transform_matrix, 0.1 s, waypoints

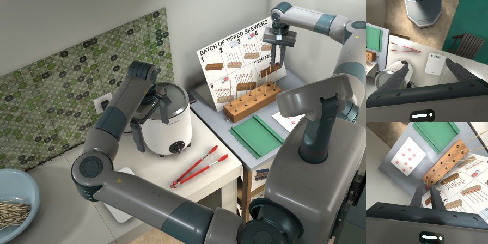R 447 -761 213, 0 0 -100, 98 18 0, 23. L 577 -38 411, 0 0 -100, 0 100 0, 128. Base. Camera -92 690 1518, 41 -54 -74, -85 -53 -8
right matrix: -0.178 0.984 -0.003 0.447 0.984 0.178 0.003 -0.761 0.003 -0.002 -1.000 0.213; gripper: 0.023
left matrix: -1.000 0.000 -0.002 0.577 0.000 1.000 0.002 -0.038 0.002 0.002 -1.000 0.411; gripper: 0.128
base: 0.000 0.000 0.000

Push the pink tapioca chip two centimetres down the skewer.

right matrix: -0.178 0.984 -0.002 0.447 0.984 0.178 0.002 -0.761 0.003 -0.001 -1.000 0.214
left matrix: -1.000 0.000 -0.001 0.577 0.000 1.000 0.001 -0.038 0.001 0.001 -1.000 0.411
